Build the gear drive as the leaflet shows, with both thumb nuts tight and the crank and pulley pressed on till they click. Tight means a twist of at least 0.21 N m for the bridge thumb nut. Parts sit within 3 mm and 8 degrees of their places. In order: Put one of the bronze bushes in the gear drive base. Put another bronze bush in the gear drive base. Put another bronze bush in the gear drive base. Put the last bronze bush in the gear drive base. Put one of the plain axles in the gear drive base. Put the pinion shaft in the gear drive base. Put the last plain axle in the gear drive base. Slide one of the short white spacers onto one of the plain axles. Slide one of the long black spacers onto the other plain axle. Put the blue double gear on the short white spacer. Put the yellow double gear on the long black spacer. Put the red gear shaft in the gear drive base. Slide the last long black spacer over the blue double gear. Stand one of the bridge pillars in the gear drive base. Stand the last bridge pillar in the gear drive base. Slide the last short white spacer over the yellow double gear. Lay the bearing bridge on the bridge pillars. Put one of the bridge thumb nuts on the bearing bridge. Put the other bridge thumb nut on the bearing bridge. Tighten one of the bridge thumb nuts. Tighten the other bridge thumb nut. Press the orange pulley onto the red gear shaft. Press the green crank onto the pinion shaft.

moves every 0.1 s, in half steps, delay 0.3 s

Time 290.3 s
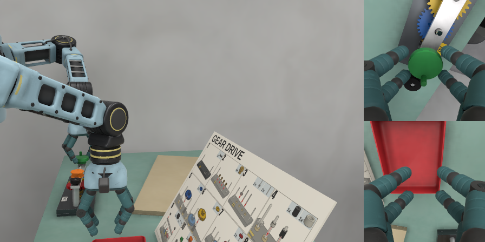C510 R464581395501600498402500480031t519476631i519524631m481524631r481476631e420498340 L419579498500600500419500441041t519529630i519472630m481472630r481528630e384488556

hold
L497496501
L497480501
L496460502t500506500i500494500m500494500r500505500
L494432501t500507500r500506500
L491410506e469454510
L477398513m500497500e453450519
L460398524e436452527
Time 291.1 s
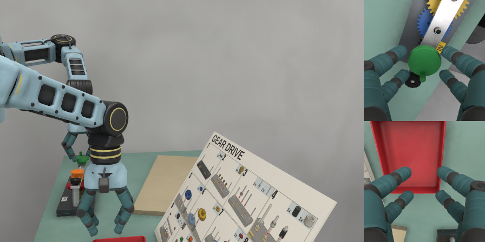C510 R464581395501600498402500480031t519476631i519524631m481524631r481476631e420498340 L419577498500600500419500441042t518529631i519470631m481471631r481530631e383487557

L437410537e417464538
L423428547e403476543
L423462547
L435490538
L460504524
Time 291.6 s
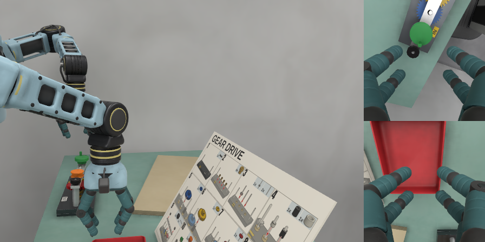C510 R464581395500600498402500480031t519476631i519524631m481524631r481476631e420498340 L413556502501600500419501441055t518536631i519465631m481465631r481535631e371477562

hold
hold
L497502501
hold
R497492501502498501500
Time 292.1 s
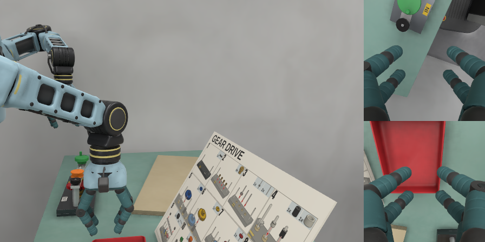C510 R464581395501600498402500480031t519476631i519524631m481524631r481476631e420498340 L401551509500600500419500441055t518536631i519465631m481465631r481535631e357477568

R497456501508490503500
R498416499515478506500
R498382499523470508500
R497370498528466509500
R498372499527466511500
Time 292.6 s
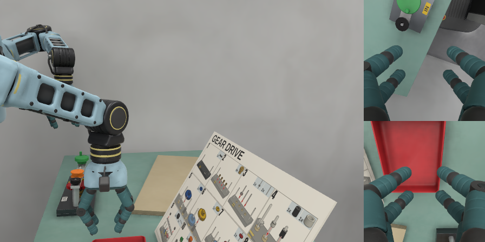C510 R464581395500600499402500479031t519476631i519524631m481524631r481476631e419498339 L401552509500600500419500441055t518536631i519465631m481465631r481535631e358477568

R498384499525468510500e482506495
R500420500517478507500
hold
R497488501
hold
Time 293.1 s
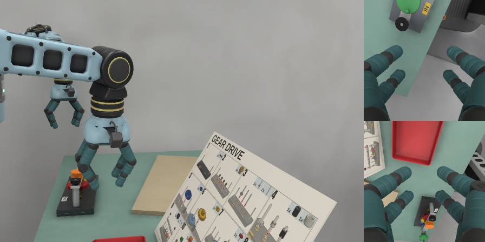C510 R464556395493599515409500458031t519476631i519524631m481524631r481476631e410495337 L401552509500600500419500441055t518536631i519465631m481465631r481535631e358477568

hold
hold
hold
hold
hold
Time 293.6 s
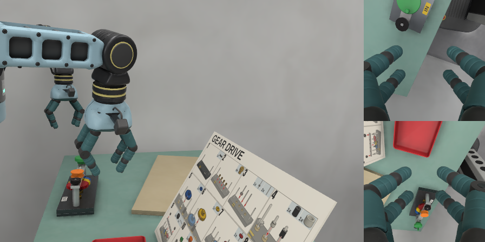C510 R464549395490598520412501452031t519476631i519524631m481524631r481476631e409495337 L401552509500600500419500441055t518536631i519465631m481465631r481535631e358477568

hold
hold
hold
hold
hold
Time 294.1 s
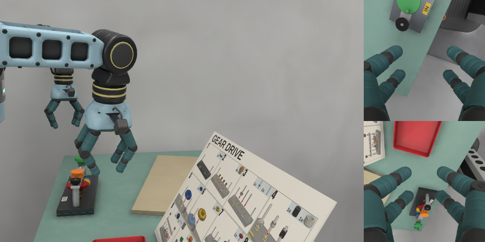C510 R464549395490597520412501452031t519476631i519524631m481524631r481476631e409495337 L401552509500600500419500441055t518536631i519465631m481465631r481535631e358477568

done
